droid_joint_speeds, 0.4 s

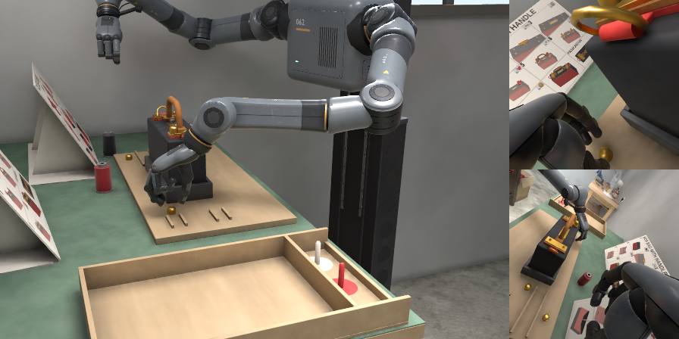R joints 31 71 -2 94 101 -91 -38, 560 -383 285, 0 0 -100, 50 87 0, 9, tips 17 29 107, 25 64 109, 6 44 75, -13 40 67. L joints 43 42 -49 89 52 -53 12, 660 118 54, 0 -1 -100, -81 58 -1, 29, tips 17 -24 124, 26 -69 125, 6 -70 124, -13 -40 66. Torso joints 698. Base. Camera 1215 1166 519, -57 -76 -32, -80 60 1

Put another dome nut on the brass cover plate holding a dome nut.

[0.00, 0.00, 0.00, 0.00, 0.00, 0.00, 0.00, 0.91, 0.000, 0.000, 0.000, 0.000, 0.000, 0.000, 0.000, 0.000, 0.000, 0.000, 0.000, 0.000, -0.02, -0.02, -0.02, -0.04, 0.00, 0.05, -0.04, 0.73, 0.000, -0.003, -0.001, 0.000, -0.001, 0.000, 0.000, 0.000, 0.000, 0.000, 0.000, 0.004, 0.000, 0.000, 0.000, 0.000]
